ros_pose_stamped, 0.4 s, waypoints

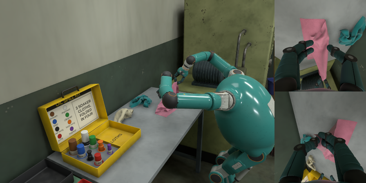R 524 -120 1029, 52 -2 -85, -85 -5 -52, 0, tips 0 -4 145, 12 3 147, -12 4 146. L 507 147 985, 30 -34 -89, 95 -3 32, 35, tips 0 27 145, 12 -26 147, -12 -25 146. Base. Camera -196 1475 1643, 54 -76 -37, -83 -56 -6
right_pose: {position: {x: 0.5236, y: -0.1203, z: 1.0292}, orientation: {x: -0.695, y: 0.667, z: -0.201, w: 0.180}}
right_gripper: {position: 0.0000}
right_thumb: {thumb_x: 0.0000, thumb_y: -0.0041, thumb_z: 0.1455}
right_index: {index_x: 0.0115, index_y: 0.0025, index_z: 0.1470}
right_middle: {middle_x: -0.0115, middle_y: 0.0039, middle_z: 0.1460}
left_pose: {position: {x: 0.5067, y: 0.1471, z: 0.9854}, orientation: {x: 0.716, y: 0.657, z: -0.008, w: 0.234}}
left_gripper: {position: 0.0352}
left_thumb: {thumb_x: 0.0000, thumb_y: 0.0268, thumb_z: 0.1455}
left_index: {index_x: 0.0115, index_y: -0.0258, index_z: 0.1467}
left_middle: {middle_x: -0.0115, middle_y: -0.0252, middle_z: 0.1462}
base: {forward: 0.0000, left: 0.0000, turn_left: 0.000}

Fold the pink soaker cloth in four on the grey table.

right_pose: {position: {x: 0.5305, y: -0.1280, z: 1.0737}, orientation: {x: -0.690, y: 0.651, z: -0.241, w: 0.204}}
right_thumb: {thumb_x: 0.0000, thumb_y: 0.0279, thumb_z: 0.1227}
right_index: {index_x: 0.0115, index_y: -0.0240, index_z: 0.1305}
right_middle: {middle_x: -0.0115, middle_y: -0.0197, middle_z: 0.1314}
left_pose: {position: {x: 0.4946, y: 0.1379, z: 0.9978}, orientation: {x: 0.648, y: 0.704, z: -0.032, w: 0.289}}
left_gripper: {position: 0.0350}
left_thumb: {thumb_x: 0.0000, thumb_y: 0.0269, thumb_z: 0.1455}
left_index: {index_x: 0.0115, index_y: -0.0256, index_z: 0.1464}
left_middle: {middle_x: -0.0115, middle_y: -0.0257, middle_z: 0.1469}
base: {forward: 0.0001, left: 0.0000, turn_left: 0.000}
